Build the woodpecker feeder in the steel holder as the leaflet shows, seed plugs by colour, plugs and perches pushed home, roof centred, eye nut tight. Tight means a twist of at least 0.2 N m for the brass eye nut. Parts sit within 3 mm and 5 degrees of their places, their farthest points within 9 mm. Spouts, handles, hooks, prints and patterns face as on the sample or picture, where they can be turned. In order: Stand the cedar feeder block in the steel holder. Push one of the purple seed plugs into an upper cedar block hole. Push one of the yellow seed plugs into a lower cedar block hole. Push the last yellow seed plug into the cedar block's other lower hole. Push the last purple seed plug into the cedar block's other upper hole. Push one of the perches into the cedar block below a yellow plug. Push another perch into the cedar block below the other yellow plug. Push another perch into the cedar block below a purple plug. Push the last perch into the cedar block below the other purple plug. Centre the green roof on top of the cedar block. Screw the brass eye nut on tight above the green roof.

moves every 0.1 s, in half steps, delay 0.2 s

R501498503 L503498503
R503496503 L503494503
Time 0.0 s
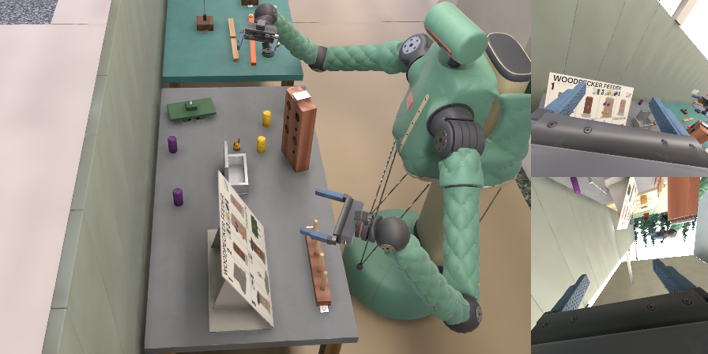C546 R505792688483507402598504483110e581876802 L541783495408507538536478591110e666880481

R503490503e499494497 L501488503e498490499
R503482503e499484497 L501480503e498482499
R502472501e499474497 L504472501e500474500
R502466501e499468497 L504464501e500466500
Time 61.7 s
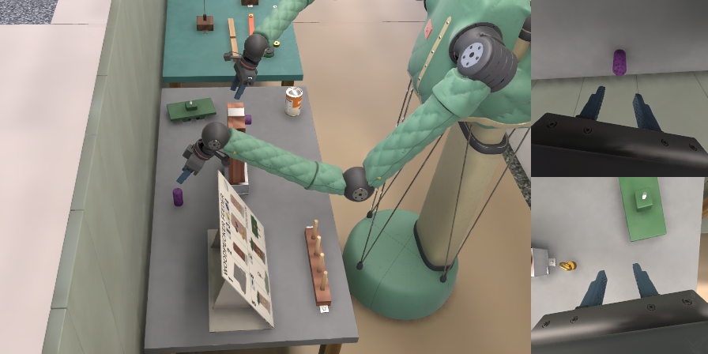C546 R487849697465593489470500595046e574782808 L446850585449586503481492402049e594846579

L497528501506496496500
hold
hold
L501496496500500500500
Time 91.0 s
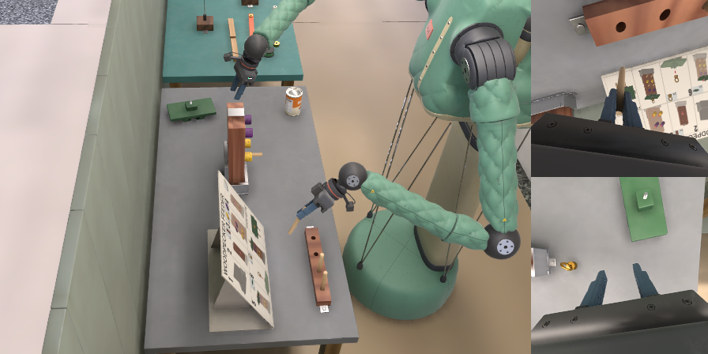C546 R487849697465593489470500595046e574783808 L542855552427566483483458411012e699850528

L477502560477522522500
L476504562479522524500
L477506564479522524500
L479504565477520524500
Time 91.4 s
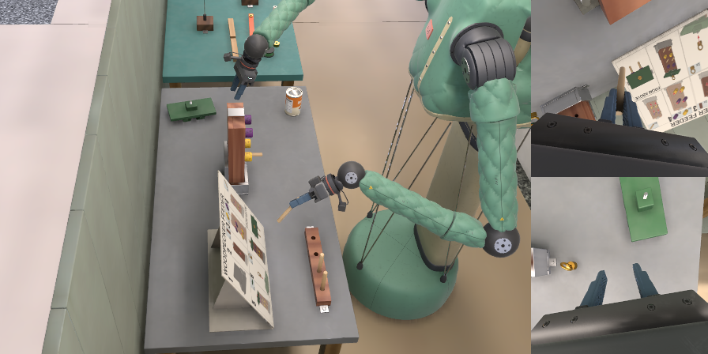C546 R487849697465593489470500595046e574783808 L537856565415550486477440424012e700852531

L478504567477520524500
L478504569479522522500
L480504569479522522500
L479504571477522524500
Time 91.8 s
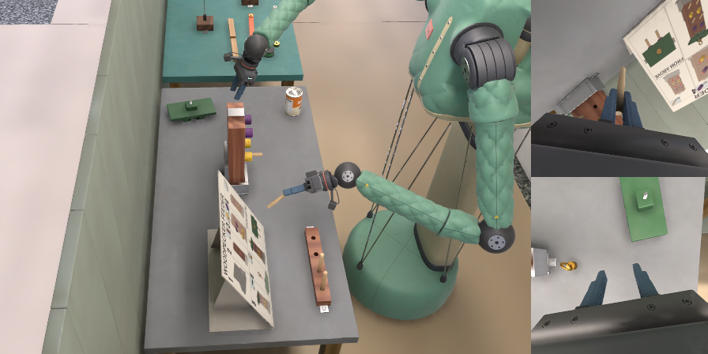C546 R487849697465593489470500595046e574783808 L531857579406532493479424439012e700856538

L481506572477522524500
L481504572477522524500
L482504570477522522500
L480502561479520522500
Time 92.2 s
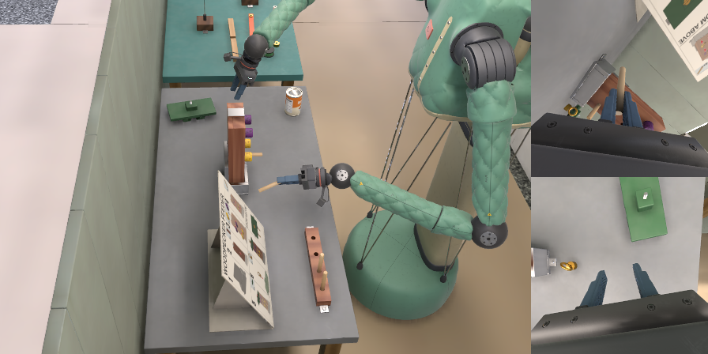C546 R487849697465593489470500595046e574783808 L526858594401516504484412456012e697860545

L481500546479520522500
L483498536479520522500
L483498519483516517500
L484500509488512511500
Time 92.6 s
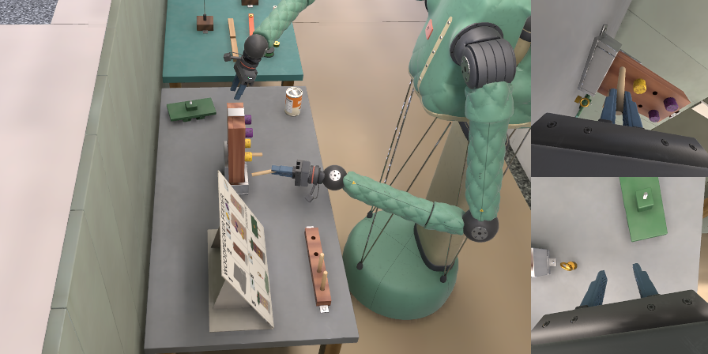C546 R487849697465593489470500595046e574783808 L522859608402501518494404473012e694864555

L493498502494506504500
hold
L503498499
hold
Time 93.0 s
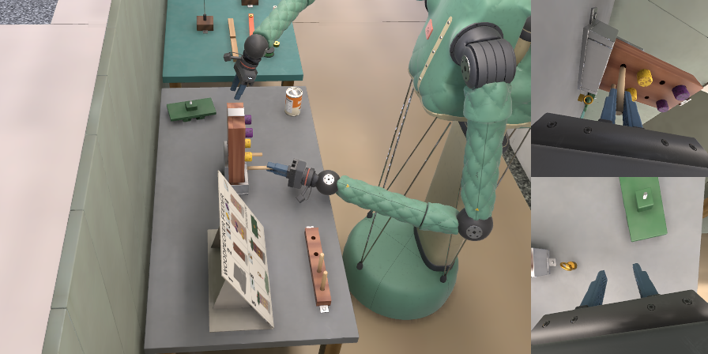C546 R487849697465593489470500595046e574783808 L518859611404494527501402483012e691865556

hold
hold
L501498496
hold
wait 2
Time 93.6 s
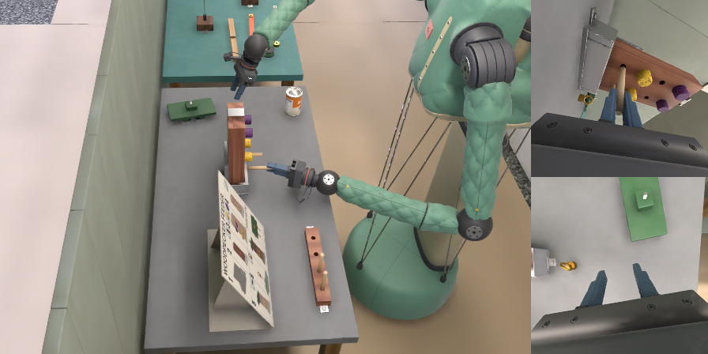C546 R487849697465593489470500595046e574783808 L518859611404494527501402483012e691865556

L501498498499500502500
L494498498
L490498499
L490498499
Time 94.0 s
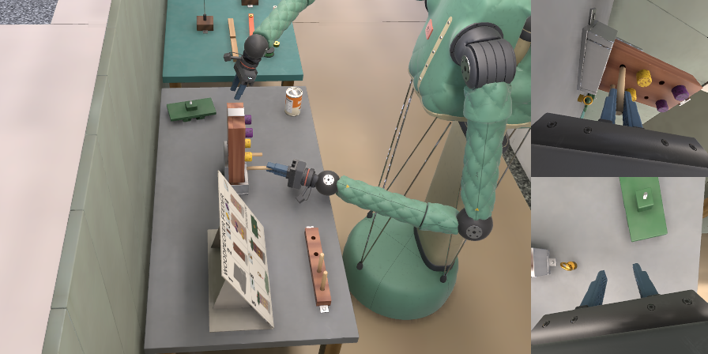C546 R487849697465593489470500595046e574783808 L518859610404494527501401483012e691865556

L488498498500502500500
L485498499
L482498498
L475498498
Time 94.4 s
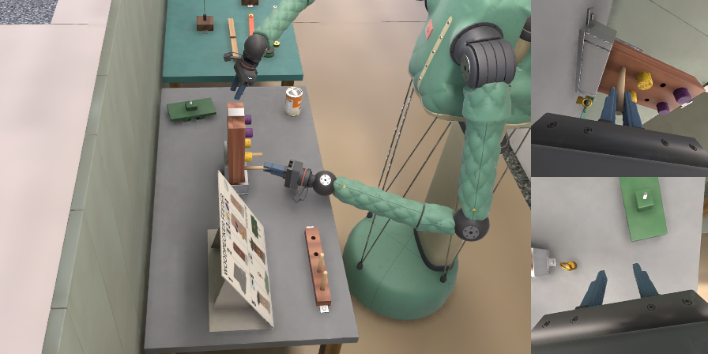C546 R487849697465593489470500595046e574783808 L515859610404494528501401483012e688865556

L476498496
L476498496
L473498497
L472498496
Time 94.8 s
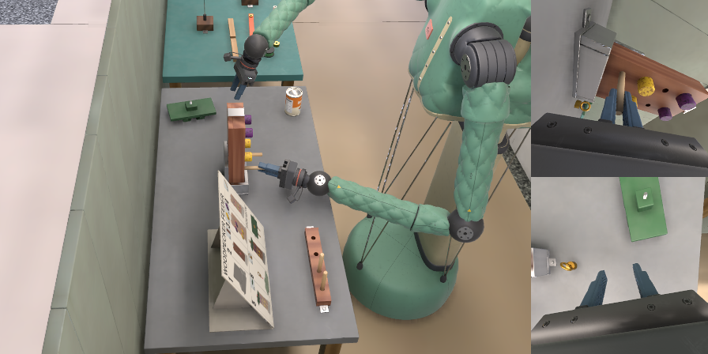C546 R487849697465593489470500595046e574783808 L510859610404494528501401483012e683865554

L467498497
L465498496
L472498496
L474498495
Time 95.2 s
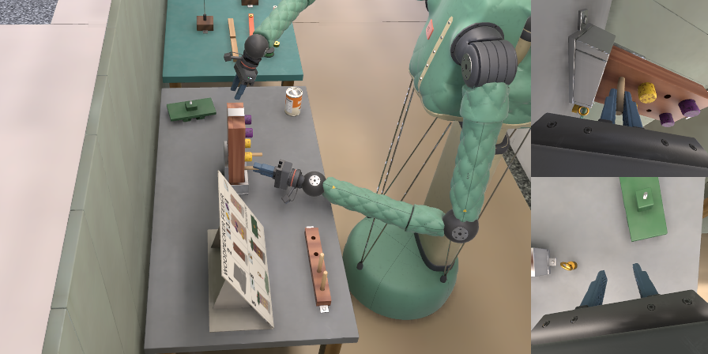C546 R487849697465593489470500595046e574783808 L506859610404494529501401483012e678865554

hold
hold
L489496496500498500500
L499496497500498500516
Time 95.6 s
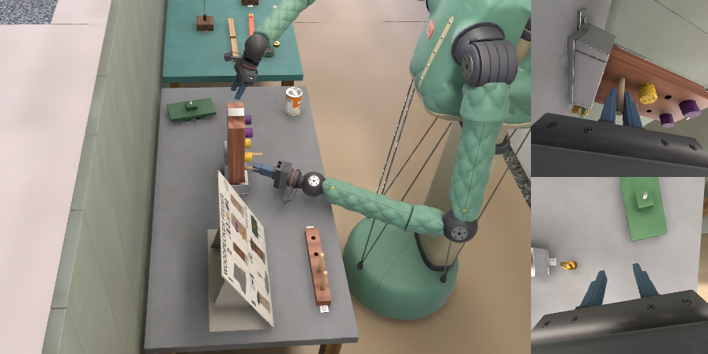C546 R487849697465593489470500595046e574783808 L506859610404493529502402483012e677865554

L503498499
hold
hold
hold
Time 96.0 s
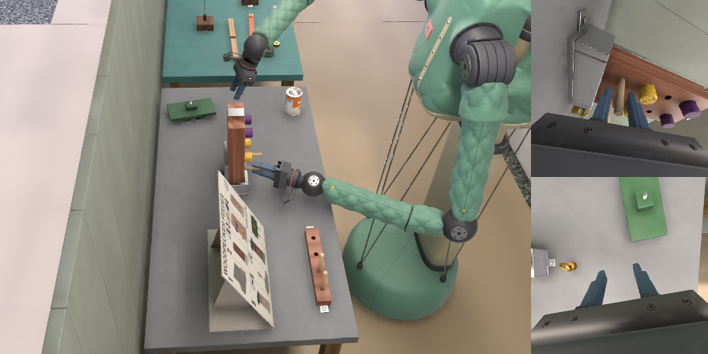C546 R486849697465593489470500595046e574783808 L506859610404493528502401483028e678865555

hold
hold
hold
L532498494
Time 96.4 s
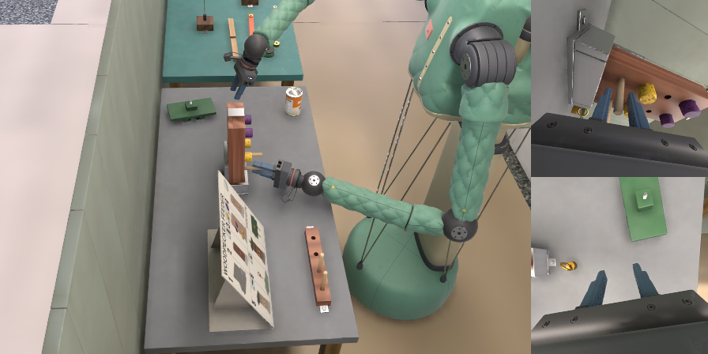C546 R487849697465593489470500595046e574783808 L506859610404493528502401483028e678865555

L563500491503498499500
L577500481509492493500
L575496469517484487500
L563494454521480482500
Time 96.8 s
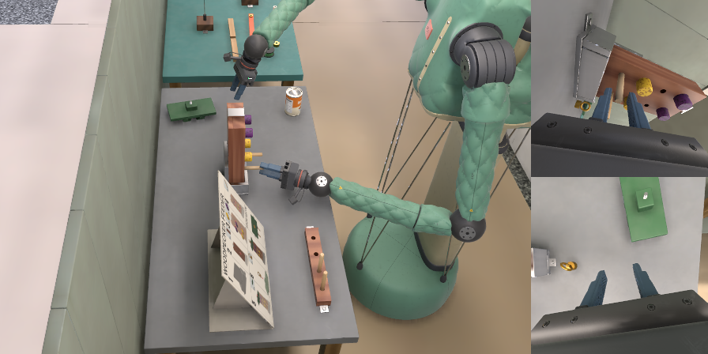C546 R487849697465593489470500595046e574783808 L514859608404494527501402481028e685865555

L551492446524478481504
L544488435524476479500
L541488434524478479500
L540486429524478479500
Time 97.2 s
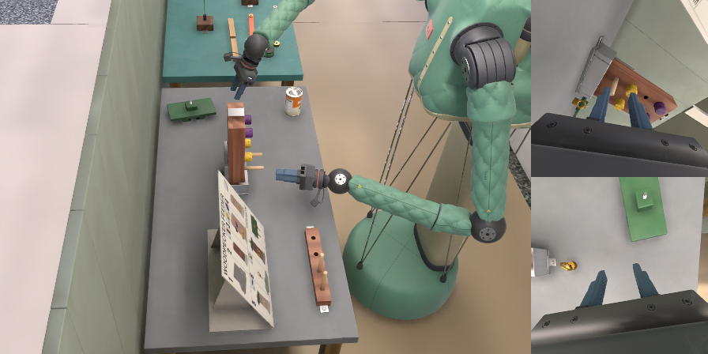C546 R487849697465593489470500595046e574783808 L527858599401505512491407465032e699862552

L539484425524476481500
L535484425524476481500
L536484422524476479500
L534484423524478479500e513476458
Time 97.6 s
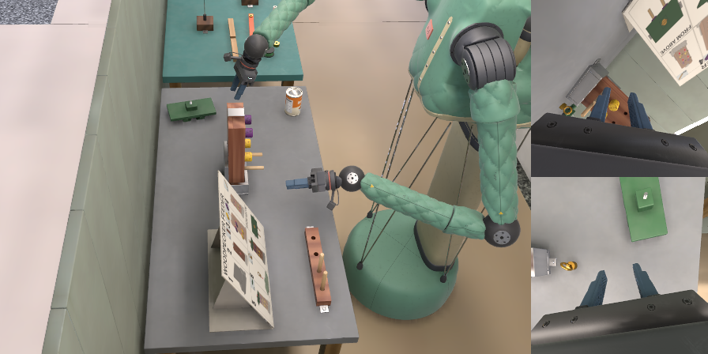C546 R487849697465593489470500595046e574783808 L535855583402519497485417447032e707857544

L533484420524478479500e509476457
L531482420524478481500e507478462
L533482418522476480500e506478464
L533484420523476478500
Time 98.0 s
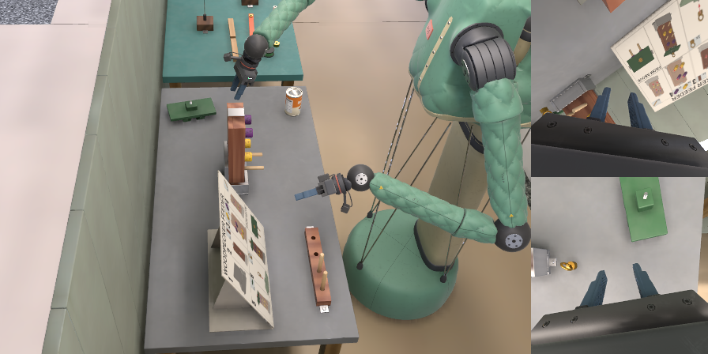C546 R487849697465593489470500595046e574783808 L542852566408536487483430430032e711851536

L530484422524476479500
L529486419524476479500
L529486423524478481500
L529488425524478479500
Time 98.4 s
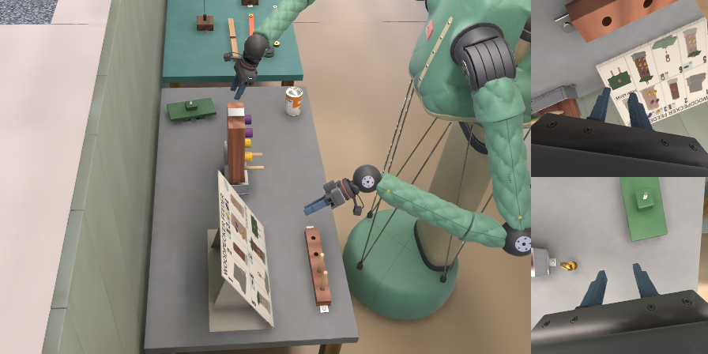C546 R487849697465593489470500595046e574783808 L549849549417553480487447416032e712846528

L528490427523478478500
L525490430523476478500
L523492434523476478500
L522494438524476479500
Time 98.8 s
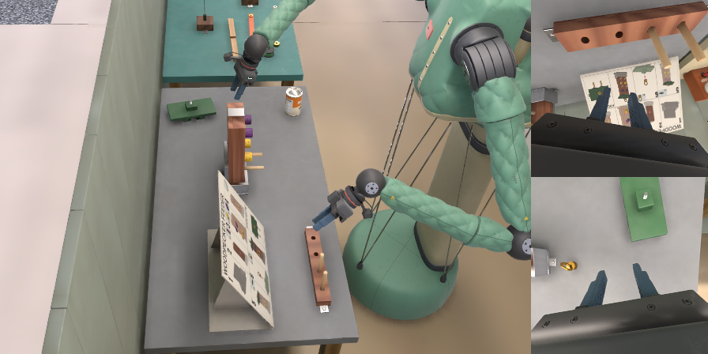C546 R487849697465593489470500595046e574783808 L554846533430568478494464407032e712842521

L520498443524478481500
L518502449524478481500
L516504455523478478500
L512510466523478478500
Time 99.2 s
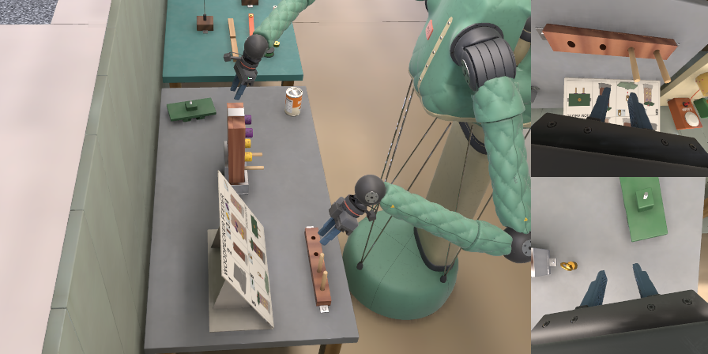C546 R487849697465593489470500595046e574783808 L559846520445582481507482402032e708841517

L509514476522478480500
L505514485519482483500
L505512493513488488500
L504506499506494494500
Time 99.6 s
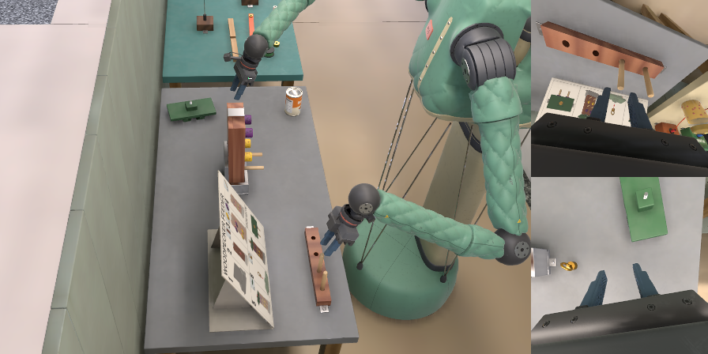C546 R487849697465593489470500595046e574783808 L561849513461591488521496402032e701842516

hold
hold
hold
hold
hold
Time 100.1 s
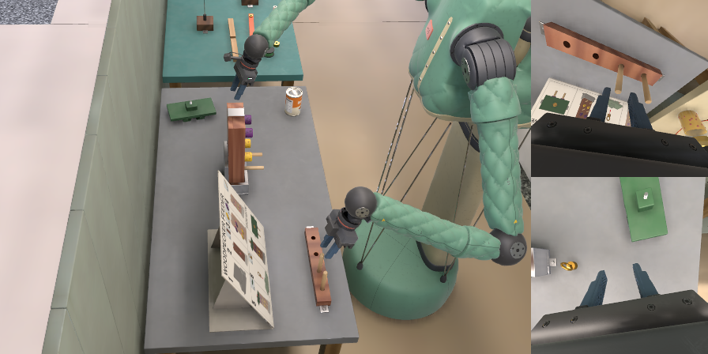C546 R487849697465593489470500595046e574783808 L561850512465593491525500403032e698843517

L501498503
hold
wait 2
L497516501
L492534499
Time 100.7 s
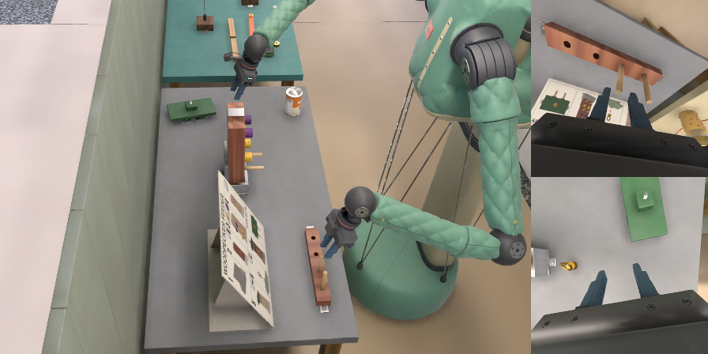C546 R487849697465593489470500595046e574783808 L561850513465593491525500403032e698843517

L489546500499500502500
L489546500
L492536499
L494522498
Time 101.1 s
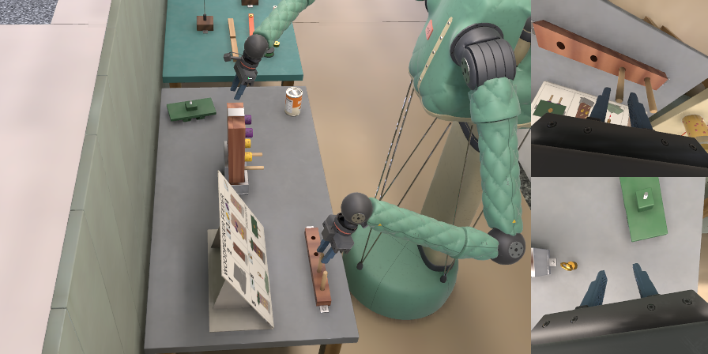C546 R487849697465593489470500595046e574783808 L559858512465593491525500403032e698844518

hold
hold
L501498503500500500469
hold
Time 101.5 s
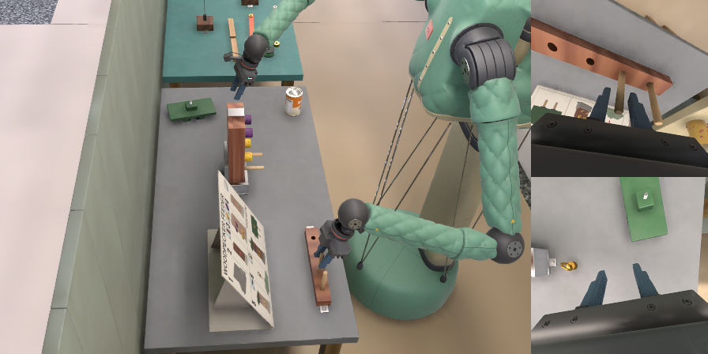C546 R487849697465593489470500595046e574783808 L558862512465593491525500403032e698845520

L502498501
hold
hold
hold
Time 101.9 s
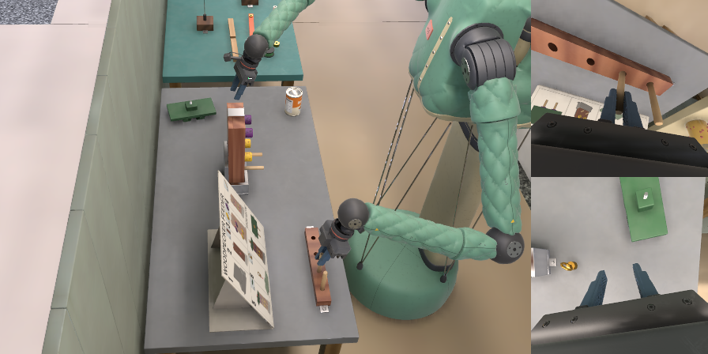C546 R487849697465593489470500595046e574783808 L558862512465593491525500403012e698845520

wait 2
L502482501
L502468501
L502466501
L502472501499500502500
L498474506495504509500
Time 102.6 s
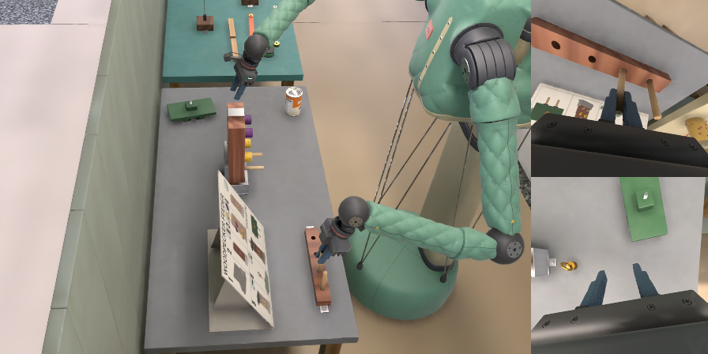C546 R487849697465593489470500595046e574783808 L558859512465593491525500403012e697845519

L494478511490508518500
L487480525487512525500
L480480539484516528500
L474480555480516531500
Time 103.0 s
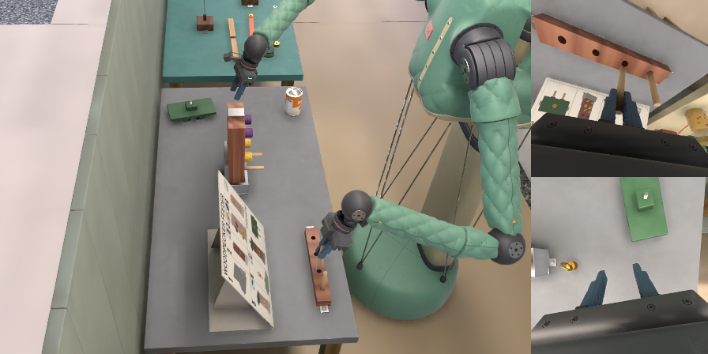C546 R487849697465593489470500595046e574783808 L557854513459590488522498402012e699844518

L472480566482516534500
L471484577482516532500
L468484584482516532500
L469482587482516532500
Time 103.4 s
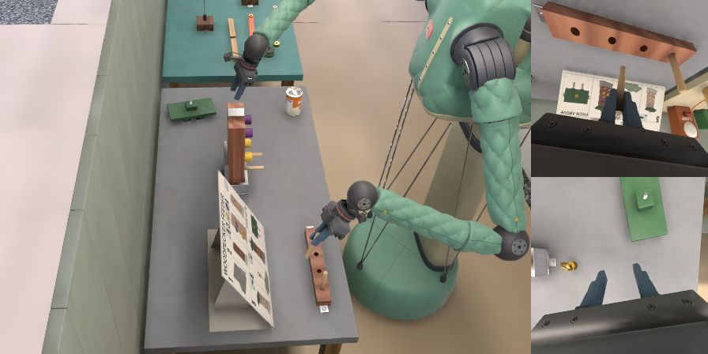C546 R487849697465593489470500595046e574783808 L551850524439577483512489401012e704847524

L470482591482516532500
L468482595482516532500
L469482599480516531500
L470482602480516531500
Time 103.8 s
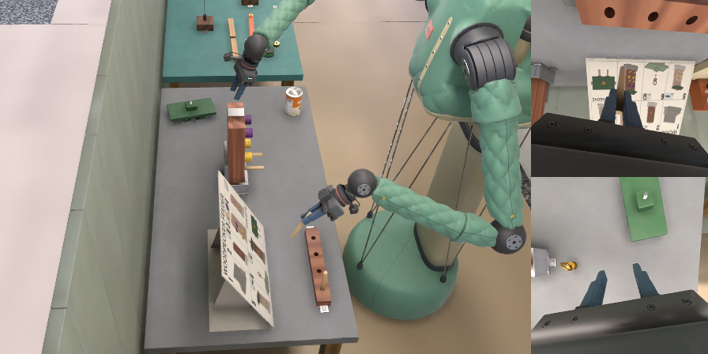C546 R487849697465593489470500595046e574783808 L544847543421558482505477403012e706853535

L471482604482516532500
L471482606482518532500
L473480605482518532500
L473480605483516530500
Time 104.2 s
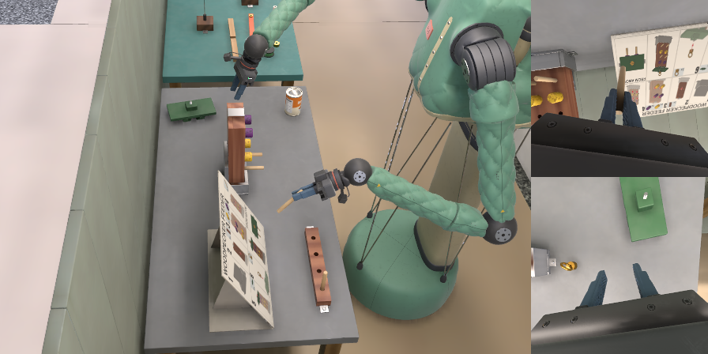C546 R487849697465593489470500595046e574783808 L537843564408536486500464407012e706860551

L474480608482516532500
L475478606482516532500
L475478606482516532500
L475478606482518532500
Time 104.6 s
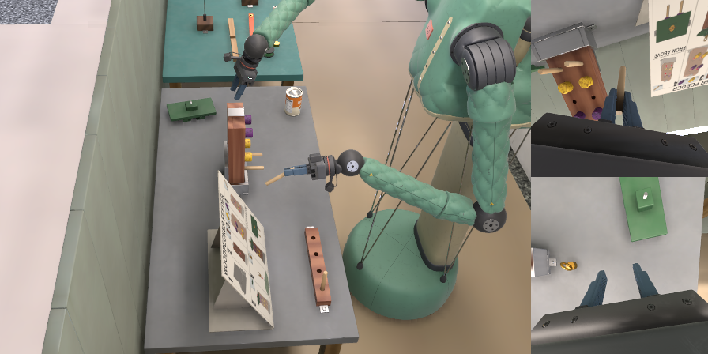C546 R487849697465593489470500595046e574783808 L531839588401513494499451413012e704865567

L475478606483518530500
L475478599483516530500
L473478592484514528500
L470482568488512523500
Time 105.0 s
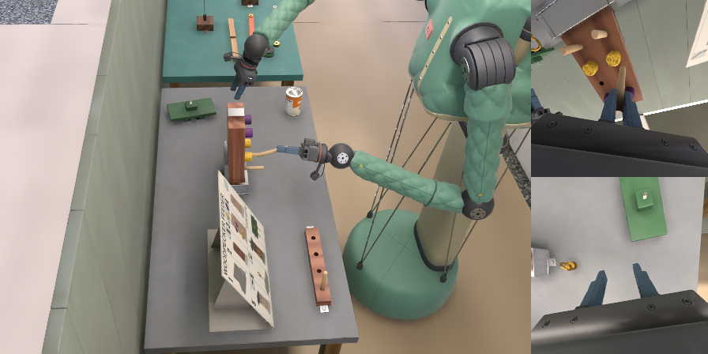C546 R487849697465593489470500595046e574783808 L525834611401489506501440420012e700869584

L471488541490510516500
L482494515
hold
hold
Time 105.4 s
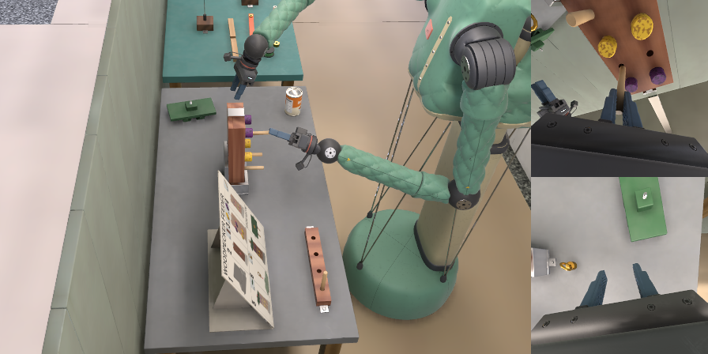C546 R487849697465593489470500595046e574783808 L518831627405474517506433426012e691871595

hold
hold
hold
L501498496
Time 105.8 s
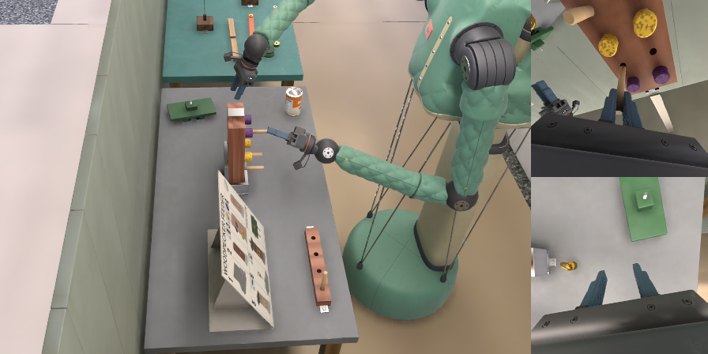C546 R487849697465593489470500595046e574783808 L517831627405474517505432427012e691871594

L502498494
hold
hold
hold
L500498500
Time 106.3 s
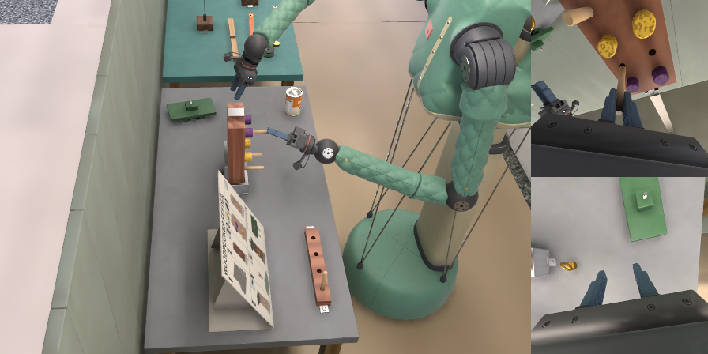C546 R487849697465593489470500595046e574783808 L517831627405474517505432427012e690871594

L494498500501500503500
L490498499
L490498499499500502500
L490498499
L486498497
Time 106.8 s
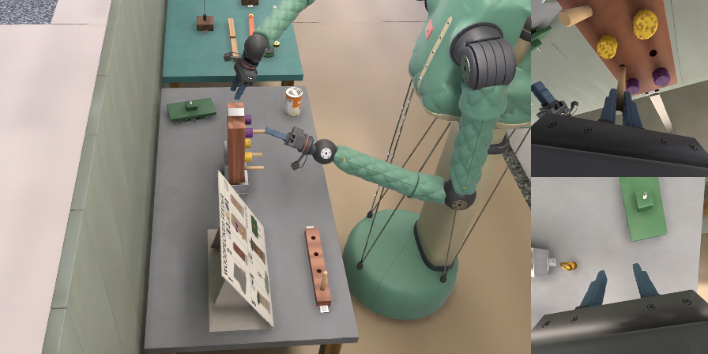C546 R487849697465593489470500595046e574783808 L515831627405473517506433426012e689871595

L482498498
L476498496
L476498496
L476498496
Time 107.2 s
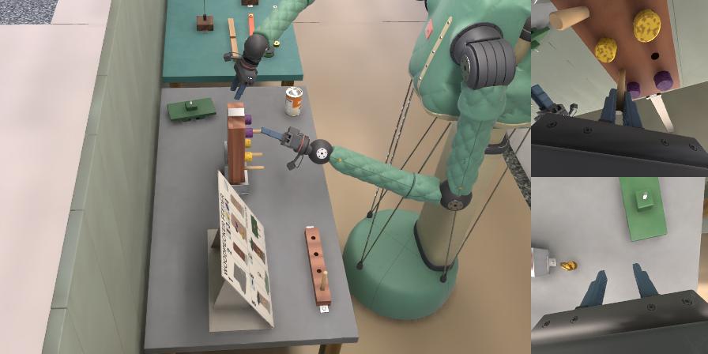C546 R487849697465593489470500595046e574783808 L511831627405472517506432427012e685872595

L474498495
L472498496
L468498495
L468498495
